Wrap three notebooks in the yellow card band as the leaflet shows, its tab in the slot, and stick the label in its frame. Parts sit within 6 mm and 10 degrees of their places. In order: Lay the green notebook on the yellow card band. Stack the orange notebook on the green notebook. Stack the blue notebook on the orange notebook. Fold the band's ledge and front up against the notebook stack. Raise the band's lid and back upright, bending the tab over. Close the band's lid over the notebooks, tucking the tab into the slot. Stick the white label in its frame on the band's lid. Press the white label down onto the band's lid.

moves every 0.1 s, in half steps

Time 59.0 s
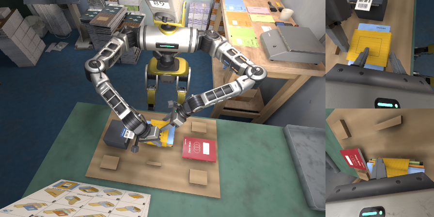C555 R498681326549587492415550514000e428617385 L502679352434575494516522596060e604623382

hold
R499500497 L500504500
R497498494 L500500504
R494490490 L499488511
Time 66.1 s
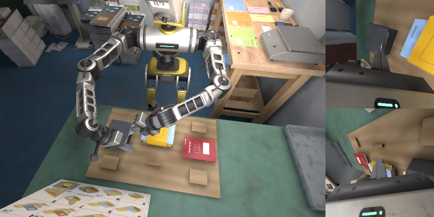C555 R469667313563577489424564513000e418620389 L467663337431571515569571486000e564627371

L511500504500478500500
L520500505500460500500
L526500508500448500500
L531498510500442500500
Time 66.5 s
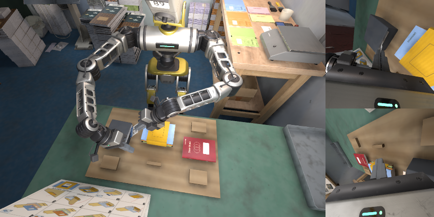C555 R469667313563577489424564513000e418620389 L471663338430571496571570503000e575624372

L533498511500440500500e549458507
Re500498500 L534500510502440501500e535470508
L534502510502440501500e522482506
L536502509500438500500
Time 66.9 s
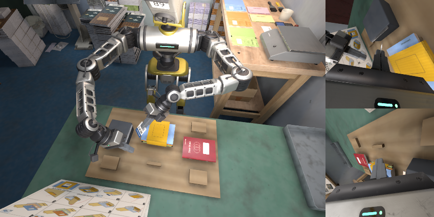C555 R469667313563577489424564513000e418620389 L479663341440571464561570536000e583617373

L542502507500436500500
L544506507500432500500
L545506505499430502500
L546506508499430502500
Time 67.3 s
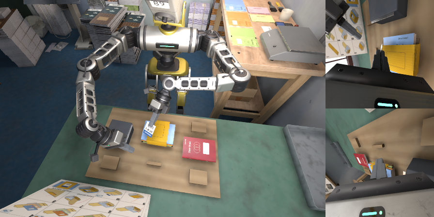C555 R469667313563577489424564513000e418619389 L489664342464570439536571560000e581619373

L545508509500434500500
L538508510500446500500
L527506506500462500500
L516504504501476498500
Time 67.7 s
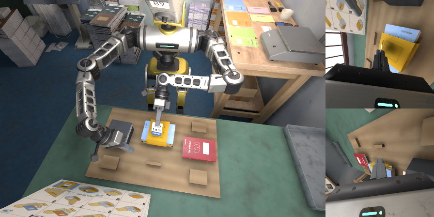C555 R469667313563577489424564513000e418619389 L496665344487570430513571569000e575621371

L508502502
hold
L500500500
L500500500500500500500
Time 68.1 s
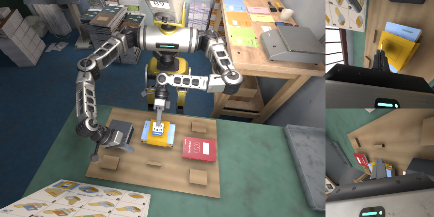C555 R469667313563577489424564513000e418619389 L496666344489571430512571570000e574621371

hold
L500500500
L500504500
L500510500
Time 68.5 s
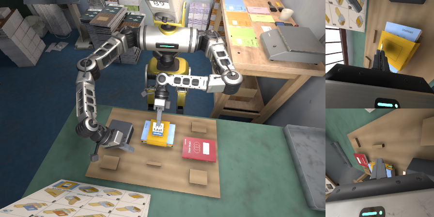C555 R469667313563577489424564513000e418619389 L496666344489570430511571570000e574621371

L502516501
L502522505
R507502508 L503524511500498500500
R520504525 L501524514
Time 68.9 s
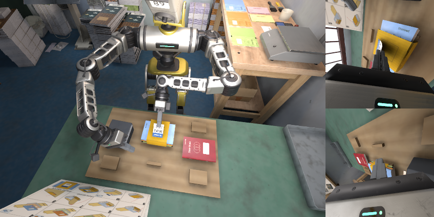C555 R469668314563577489424564513000e418619390 L497670345489571430511571570000e573623371

R536506546 L502522513
R551508565 L501522510
R560510577500498500500 L502518508
R562510581 L500516504
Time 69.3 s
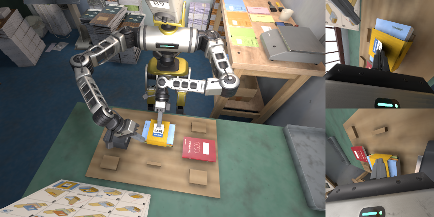C555 R481670328563577489424564513000e410618394 L497675347490570430511571570000e573626372

R556510575 L501514503
R545508559 L500510500
R530504537e495488504
R514502517e499488502 L501502498
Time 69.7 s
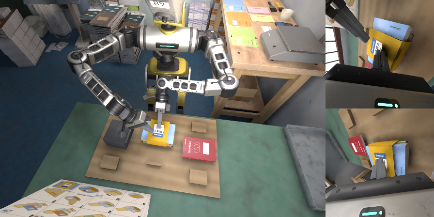C555 R489671339563577489424564513000e407616397 L497676348490571430511571570000e573627372

Re500500500
Le498492499
hold
hold
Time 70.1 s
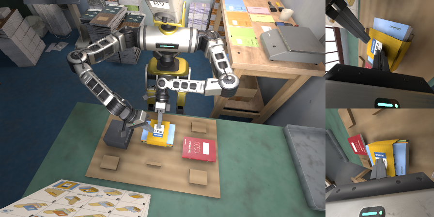C555 R489671339563577490424564513000e407615397 L497677348490570430511571570000e573626371

hold
R512506500
R521512500
R530520501
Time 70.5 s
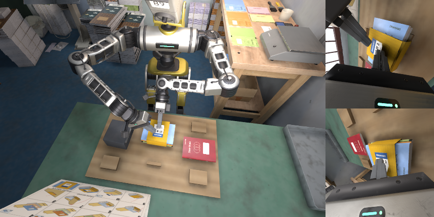C555 R492672339563577490424564513000e408616396 L497677348490571430511571570000e573626371

R531524502
R522526501 L501500498
R510522499 L501498498500500500510
R503514499 L499496497500500500508
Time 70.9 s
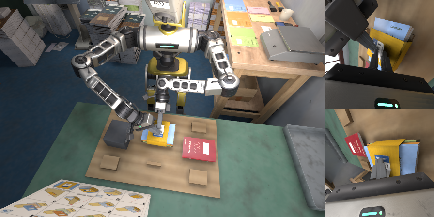C555 R496677339563577490424564513000e411618393 L497676347490570430511571570010e573626371

R500508500 L500496500501500498503
hold
R500508500 L500496500
hold
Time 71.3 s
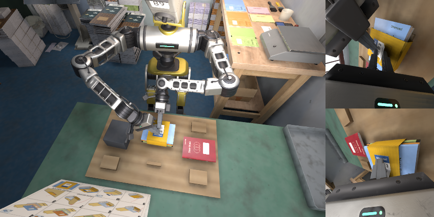C555 R496677339564577490424564513000e411618394 L497676347490571430511571570013e573625371

L499496502
L500494504
L499492506
L502482513502500501500
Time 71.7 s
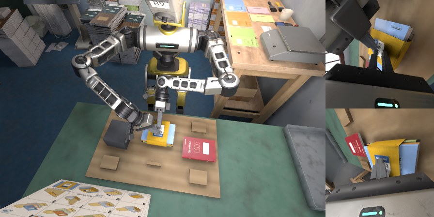C555 R496677339564577490424564513000e411618394 L497674348490571430511571570013e572625371

R500504500 L503472523504502505500
R501496503 L505464535513504510500
R501486510 L509462542522508514505
R504484525 L523464533529510518500
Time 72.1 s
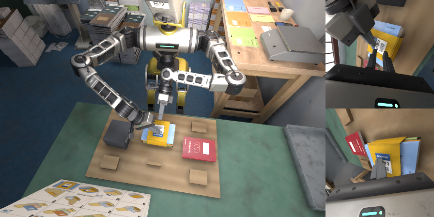C555 R497676341563577490424564513000e411617394 L499667356481577439509563577018e578622372

R506490538 L541470521530510519514
R506500538 L554474510532510520500
R505508532 L558476503532510520514
R503514520 L559476501532510520500
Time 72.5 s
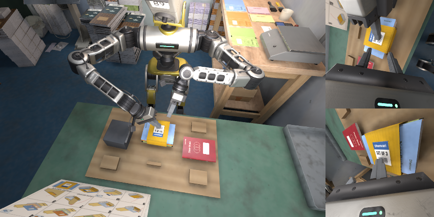C555 R498676348563577490424564513000e408615396 L509661358468585458507547588046e599621379

R502516508 L556478502530510519514
R501512503 L545482502523508515500
R500508500 L527488501515506511500
L512494500
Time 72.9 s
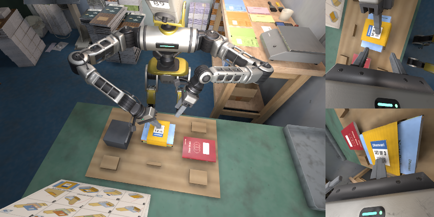C555 R498678349563577489424564513000e408616396 L519657358455586475508531595060e612622388

hold
L501502498
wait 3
R500498500 L502498501
R497488501 L503496502502500501507
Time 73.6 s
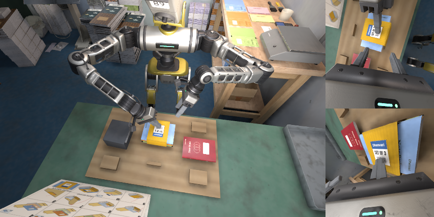C555 R498677349563577490424564513000e408616396 L519657358455586476508531595060e613622389

R493470501e494480506 L505490503
R484456500498500499520e486476513 L505486503500500500514
R465452501e477480521 L507484504
R451452502500500500536 L507486504500500500511
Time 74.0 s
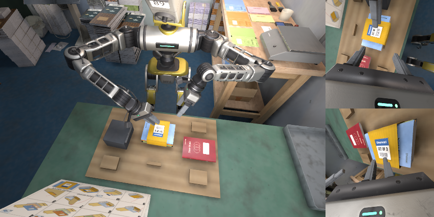C555 R493668349563577489424564512034e405612399 L520654359455586476508531595090e614621390

R443452503 L509486505
R442452502500498500534 L510484503500500500511
R442456502 L508484502
R446460502502500501529 L508486502500500500509
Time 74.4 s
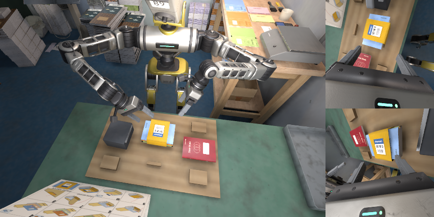C555 R480658350564576490424564512098e397609407 L522651359455586476508531595110e615620391

R461468501 L505490503
R475478500500500500500 L503494502
R487492499
hold
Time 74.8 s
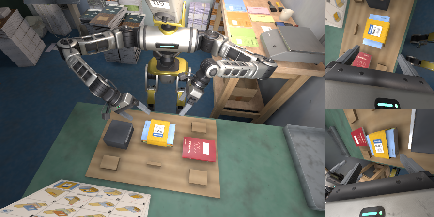C555 R475655350563577490424564512110e394608411 L523650360455586476508531595110e616619391

R500500500
hold
hold
hold
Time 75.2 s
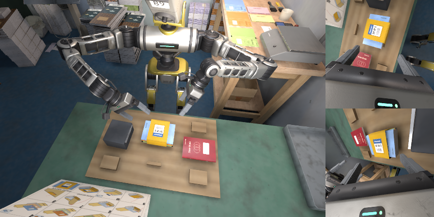C555 R475654350563577490424564512110e394609411 L523650360455586476508531595110e615619391

hold
hold
hold
